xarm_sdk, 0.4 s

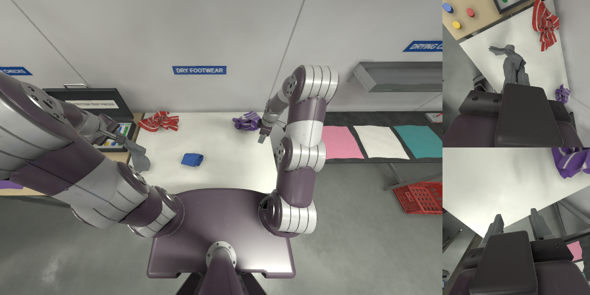R 470 -226 1013, 1 0 -100, 94 -35 1, 60. L 345 417 1202, 39 14 -91, 78 -58 24, 8. Base. Head 0 60. Camera 9 1 1690, 50 0 -87, 0 -100 0
right.set_servo_cartesian([470.2, -226.3, 1013.2, 179.5, -0.1, 69.8])
right.set_gripper_position(544)
left.set_servo_cartesian([344.8, 416.8, 1201.7, 165.1, -19.4, 58.3])
left.set_gripper_position(71)
base.move(0.0, 0.0, 0.0)
head.move(0.0, 60.0)

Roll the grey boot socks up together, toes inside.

right.set_servo_cartesian([470.3, -226.2, 1013.2, 179.5, -0.2, 69.8])
left.set_servo_cartesian([293.0, 431.4, 1246.9, 169.9, -24.1, 51.1])
left.set_gripper_position(75)
